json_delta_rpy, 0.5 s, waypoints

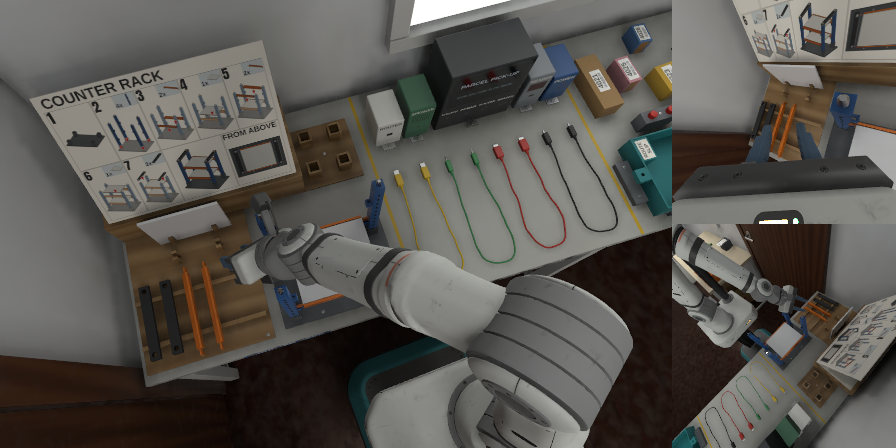R 476 332 1060, 39 52 -76, 32 -85 -42, 34. Camera 206 235 1894, 30 -10 -95, -35 -94 -1

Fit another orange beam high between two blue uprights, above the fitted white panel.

{"arm": {"position": {"x": 15.7, "y": 107.5, "z": -172.5}, "rotation": {"roll": -24.4, "pitch": -5.1, "yaw": -22.2}}}
